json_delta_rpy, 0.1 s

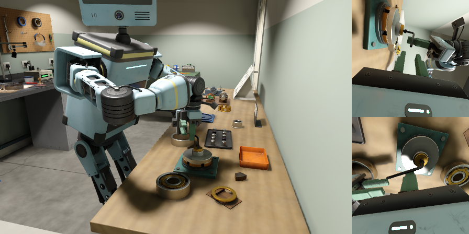R 470 -132 115, 1 0 -100, 54 -84 0, 0. L 412 -71 119, 48 -88 0, 0 0 100, 26. Base. Camera 773 -982 478, -38 87 -30, 92 40 0

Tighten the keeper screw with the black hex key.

{"right": {"position": {"x": 20.9, "y": 1.2, "z": -0.2}}}
